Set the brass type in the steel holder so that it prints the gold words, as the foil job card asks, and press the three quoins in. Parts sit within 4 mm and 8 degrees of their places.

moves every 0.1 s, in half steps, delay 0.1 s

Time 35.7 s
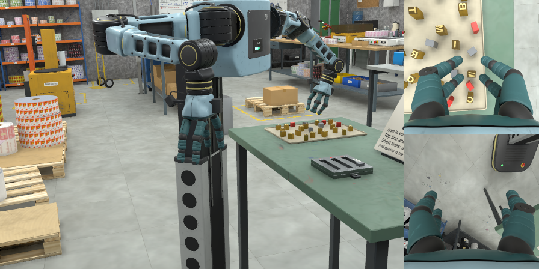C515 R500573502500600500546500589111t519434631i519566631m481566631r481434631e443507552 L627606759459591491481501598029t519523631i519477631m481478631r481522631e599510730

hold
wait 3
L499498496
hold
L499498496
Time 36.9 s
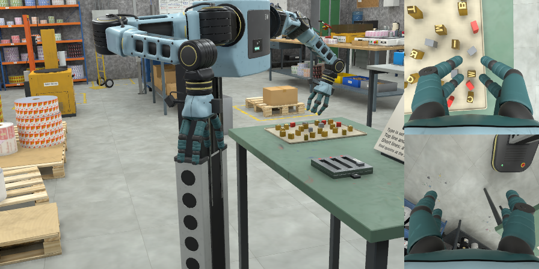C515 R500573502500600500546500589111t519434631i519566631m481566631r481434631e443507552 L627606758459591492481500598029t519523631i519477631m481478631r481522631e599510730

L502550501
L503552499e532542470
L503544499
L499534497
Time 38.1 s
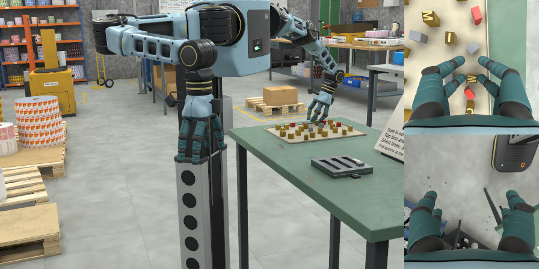C515 R500573502500600500546500589111t519434631i519566631m481566631r481434631e443507552 L627617758458591492481500598020t519518631i519482631m481482631r481518631e606519724

Lt500484493i500525488m500525488r500474487
Lt500485493i500523488m500526487r500474486
Lt500494498i500510495m500522490r500478490
Lt500508504i500488505m500501501r500501501
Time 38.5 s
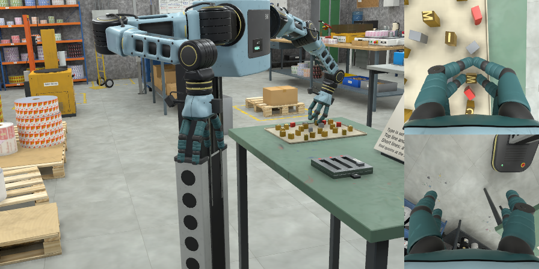C515 R500573502500600500546500589111t519434631i519566631m481566631r481434631e443507552 L627617758458591492481500598000t519507627i519496626m481484630r481515630e606519724

Lt500509504
Lt500507503r500500501
Li500495502
Lm500503500r500498500
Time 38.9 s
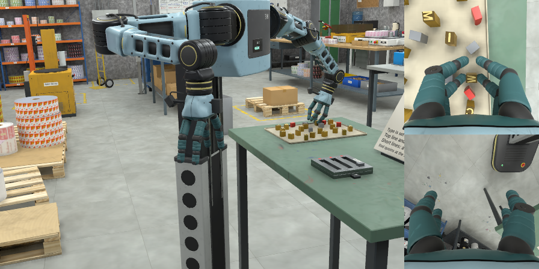C515 R500573502500600500546500589111t519434631i519566631m481566631r481434631e443507552 L627617758458591492481500598010t519514630i519488630m481483631r481517631e606519724

hold
Lr500497499
L500498500m500503499
L500488500m500504499r500496499
L500474500
L498456499
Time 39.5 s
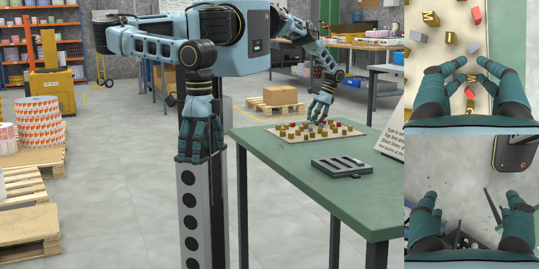C515 R500573502500600500546500589111t519434631i519566631m481566631r481434631e443507552 L627617758458591492481500598015t519516631i519485631m481483632r481517632e606518724

L497442491500498500500m500504498r500495498
L495442448500484500500
L494452398498468499500m500505498
L495464356496456499500r500495498
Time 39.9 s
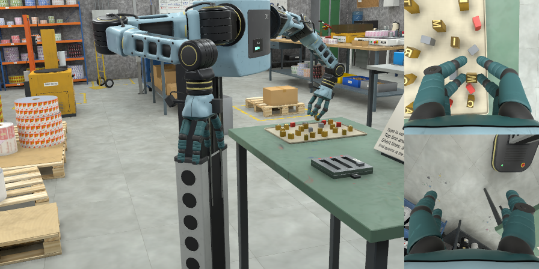C515 R500573502500600500546500589111t519434631i519566631m481566631r481434631e443507552 L627610757459591491479500598015t519516631i519485631m481483632r481517632e601511729

L495472335496450499500
L495480327496446499500r500494498
L495484322494444498500m500506498
L495488322494444498500
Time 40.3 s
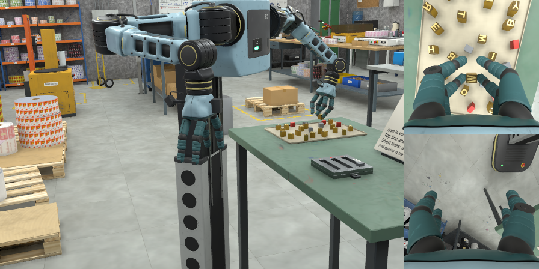C515 R500573502500600500546500589111t519434631i519566631m481566631r481434631e443507552 L627605733463591481456501590015t519516631i519485631m481483631r481517631e591504734

L493488320494444498500
L493492322494444498500
L493492322494444498500m500507498r500493498e495500503
L493494322494442498500
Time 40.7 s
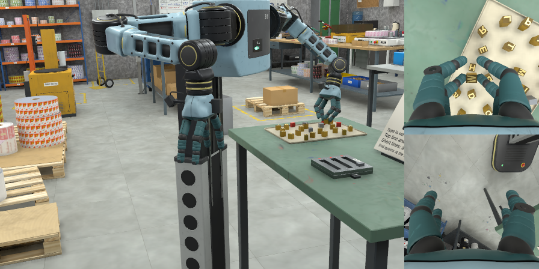C515 R500573502500600500546500589111t519434631i519566631m481566631r481434631e443507552 L627604706472591470432503573015t519516631i519485631m481483631r481517631e588501735

L493496320495442496500
L493496320495442496500
L493498320495442496500
L493500322495442496500m500507497r500492497
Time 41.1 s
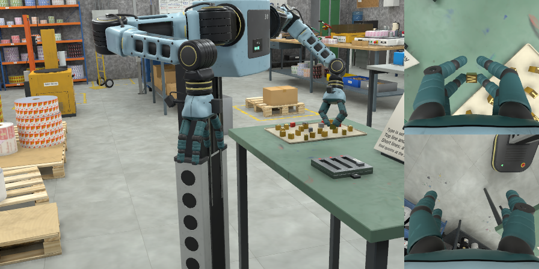C515 R500573502500600500546500589111t519434631i519566631m481566631r481434631e443507552 L626603678485591462413506549015t519516631i519485631m481483631r481517631e590502734

L493500320495442496500m500508497
L493502320495442494500
L494502318495442494500
L494504318495442494500
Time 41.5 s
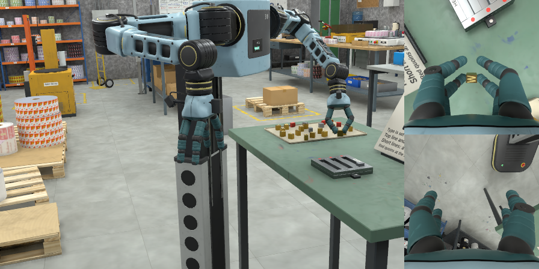C515 R500573502500600500546500589111t519434631i519566631m481566631r481434631e443507552 L626604651499591459402508520015t519516631i519485631m481483631r481516631e601509729

L494506318495442494500e599588384
L496508319495444494500r500491497
L495510322497448495500m500509497
L494514343497462495500
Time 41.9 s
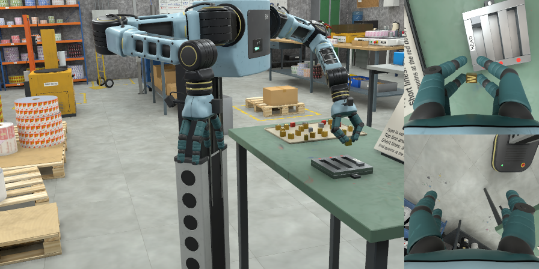C515 R500573502500600500546500589111t519434631i519566631m481566631r481434631e443507552 L626605623514591460401511491015t519516631i519485631m481483631r481516631e616521713

L491518374
L492514418
hold
hold
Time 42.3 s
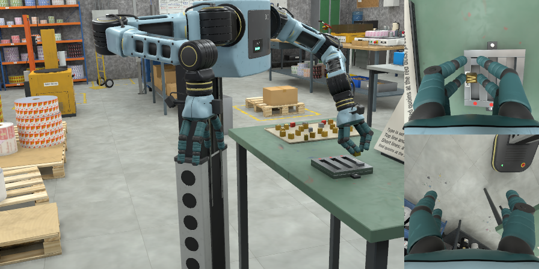C515 R500573502500600500546500589111t519434631i519566631m481566631r481434631e443507552 L626607601522590462404513475015t519516631i519485631m481484631r481516631e623533694

Lm500510497r500490497
hold
hold
hold
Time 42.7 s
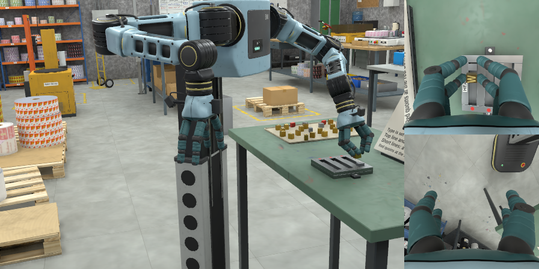C515 R500573502500600500546500589111t519434631i519566631m481566631r481434631e443507552 L626607599522590462404513474015t519516631i519485631m481484631r481516631e623534692

hold
L499500504
L498500506
Lr500489497
Lm500511496
hold
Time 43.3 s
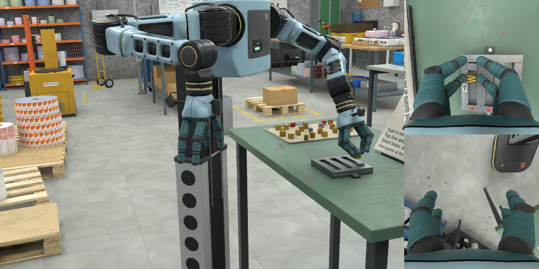C515 R500573502500600500546500589111t519434631i519566631m481566631r481434631e443507552 L626608600522590462404513474015t519516631i519485631m481484631r481516631e623534692

Lr500489496
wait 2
L499502502
L499506502
L502510501m500512496
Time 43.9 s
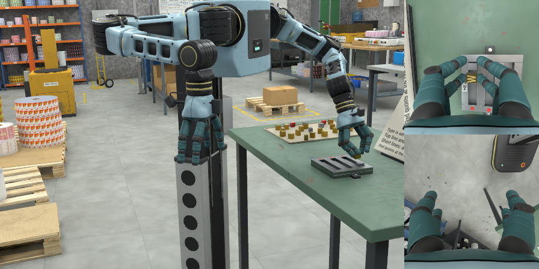C515 R500573502500600500546500589111t519434631i519566631m481566631r481434631e443507552 L626608600522590462404513474015t519516631i519485631m481484631r481516632e623534692

L502514501r500489495
L502514501499500502500e502500494
L499516502e502500494
L499514502
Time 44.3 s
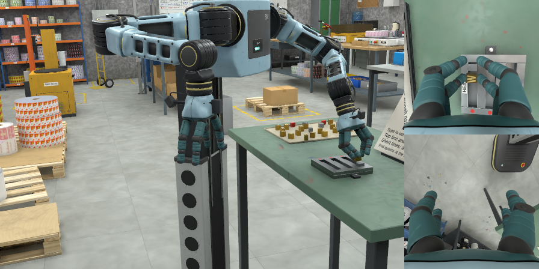C515 R500573502500600500546500589111t519434631i519566631m481566631r481434631e443507552 L626610600522590462404512474015t519516631i519485631m481484631r481516631e623535692

L499514502
L497510501r500488495
L496508501m500512495
L492504500
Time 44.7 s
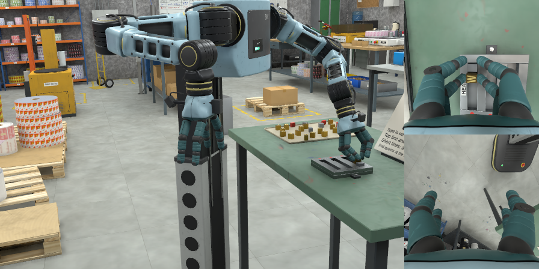C515 R500573502500600500546500589111t519434631i519566631m481566631r481434631e443507552 L626612600521590462404512474015t519516631i519485631m481484631r481516631e623535691

L496506499498500506500m500513495r500488496
L501506498496500511500
L505508497495500517500
L508510496494500519500
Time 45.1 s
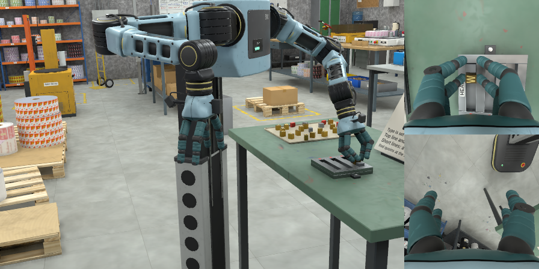C515 R500573502500600500546500589111t519434631i519566631m481566631r481434631e443507552 L626613599518590461404509474015t519516631i519485631m481483631r481515631e623535691

L508506496495500515500
L505502497m500514495
hold
hold
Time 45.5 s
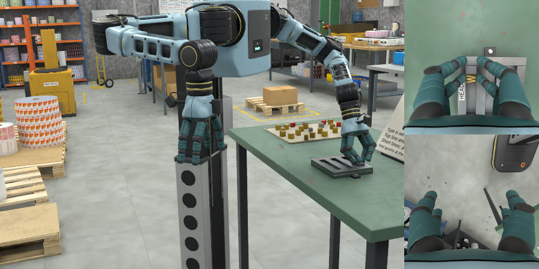C515 R500573502500600500546500589111t519434631i519566631m481566631r481434631e443507552 L627614598511591459403500474015t519516631i519485631m481483631r481516631e623535691

Lm500514495
Lm500515495
Lt500504500i500496500m500511495r500492496
Lt500507500i500493500m500506496r500496497
Lm500505496r500497497
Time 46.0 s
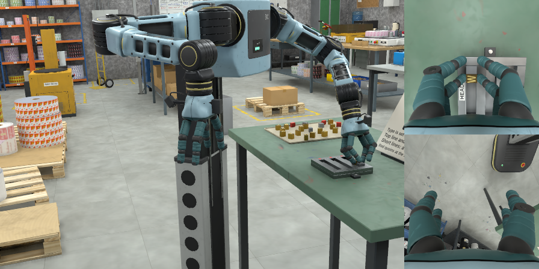C515 R500573502500600500546500589111t519434631i519566631m481566631r481434631e443507552 L627614598511591459403500474019t519518631i519483631m481484631r481517631e623535691

Lm500504497r500498497
Lm500503498r500498498
Lm500501499r500499499
Lm500500499r500499500
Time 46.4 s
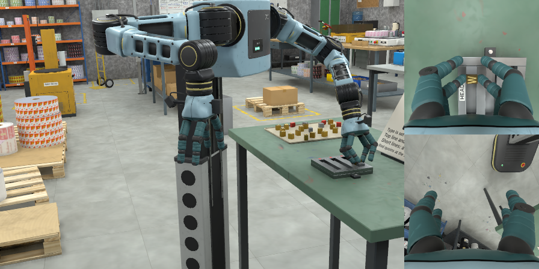C515 R500573502500600500546500589111t519434631i519566631m481566631r481434631e443507552 L627614598511591459403500474028t519523631i519478631m481484629r481518629e623535691

Lm500499500r500501500
Lm500499501
Lm500498501r500502500
Lm500497501r500503501
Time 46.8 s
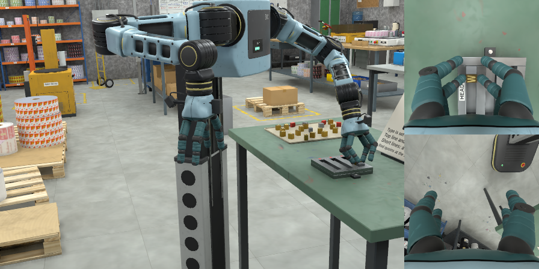C515 R500573502500600500546500589111t519434631i519566631m481566631r481434631e443507552 L627614598511591459403500474029t519523631i519478631m481481630r481519629e623535691

Lm500496501
Lr500503501
Lm500498501r500502501
L499492502
L499482502
L499464502
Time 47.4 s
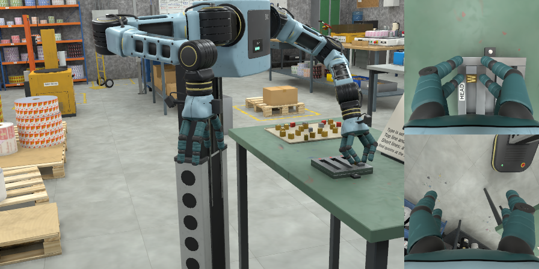C515 R500573502500600500546500589111t519434631i519566631m481566631r481434631e443507552 L627614598511591459403500474029t519523631i519478631m481478631r481522631e623534691

L498450506
L495446542
L492452594500502500500
L488464639500504500500e459432625
